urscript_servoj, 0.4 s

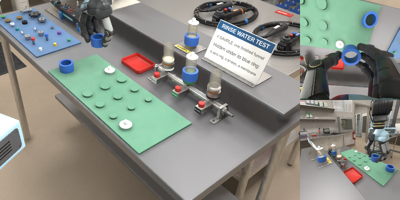R joints 6 46 18 90 -16 46 -55, 800 80 993, 1 3 -100, 31 95 3, 51, tips 0 -35 175, 30 29 177, 0 39 179, -30 28 177. Torso joints 596. Camera -231 -595 1626, 73 32 -60, 42 -91 4
servoj([0.1131, 0.8011, 0.3107, 1.5685, -0.2706, 0.8001, -0.9602])
rq_move(169)
set_thumb([0.000, -0.035, 0.175])
set_index([0.030, 0.029, 0.177])
set_middle([0.000, 0.039, 0.179])
set_ring([-0.030, 0.028, 0.177])
set_torso([0.596])

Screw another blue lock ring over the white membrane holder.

servoj([0.3392, 0.8314, 0.4614, 1.4839, -0.3832, 0.9273, -1.5844])
rq_move(194)
set_thumb([0.000, -0.028, 0.174])
set_middle([0.000, 0.026, 0.177])
